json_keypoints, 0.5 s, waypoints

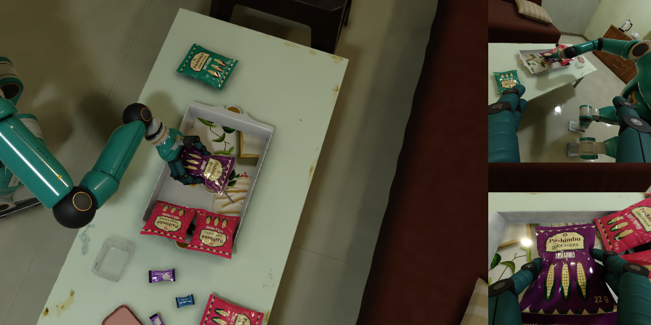R 531 -455 73, 47 -51 -72, -70 -72 5, 69, tips 0 -47 146, 12 39 147, -12 39 147. L 459 93 391, -16 -86 -49, -93 -4 37, 126, tips 0 75 145, 12 -74 147, -12 -74 147. Camera 248 -1094 1704, 22 34 -91, 89 -44 6
{"right": {"points": [474.8, -393.1, 159.1, 562.5, -422.7, 70.6, 500.5, -486.6, 75.5], "thumb": [0.0, -47.4, 146.0], "index": [11.5, 38.6, 147.0], "middle": [-11.5, 39.2, 146.9]}, "left": {"points": [477.3, 196.2, 450.0, 390.9, 90.2, 418.2, 526.6, 96.2, 364.5], "thumb": [0.0, 75.2, 145.4], "index": [11.5, -74.1, 146.5], "middle": [-11.5, -74.1, 146.5]}}

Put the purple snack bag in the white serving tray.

{"right": {"points": [475.7, -400.6, 115.5, 562.8, -430.9, 27.3, 502.4, -493.3, 31.9], "thumb": [0.0, -46.3, 146.1], "index": [11.5, 36.7, 146.9], "middle": [-11.5, 38.0, 146.9]}, "left": {"points": [477.6, 196.2, 449.4, 391.0, 90.2, 417.8, 526.7, 96.2, 364.0]}}
